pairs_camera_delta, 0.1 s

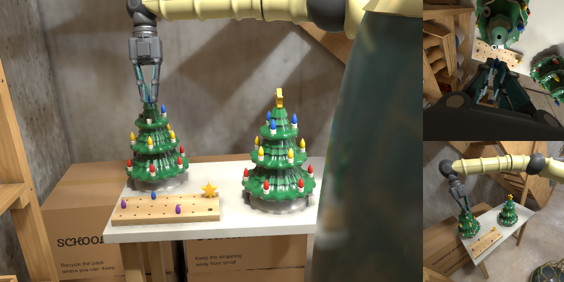R -163 -118 945, 6 100 6, 100 -6 1, 12. Base. Camera 504, -6 -93 -36

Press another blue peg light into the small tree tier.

position x=-6 y=+16 z=+12 rotation rx=+0.0 ry=-9.0 rz=-3.9 grip=-12 | base forward=+0 left=+0 turn_left=+0.0
